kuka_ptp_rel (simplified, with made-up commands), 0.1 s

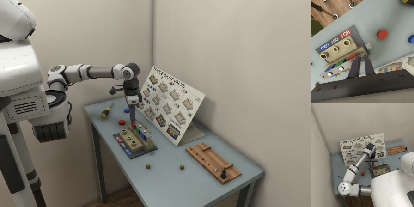R joints -79 96 75 128 76 98 145, 592 88 89, 0 -1 -100, 27 96 0, 15. Torso joints 546. Base. Camera 208 -751 646, 46 75 -47, 86 -51 1

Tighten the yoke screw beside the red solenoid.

PTP_REL {A1 -0.35, A2 1.47, A3 0.66, A4 -0.12, A5 -0.76, A6 -1.49, A7 -12.59}
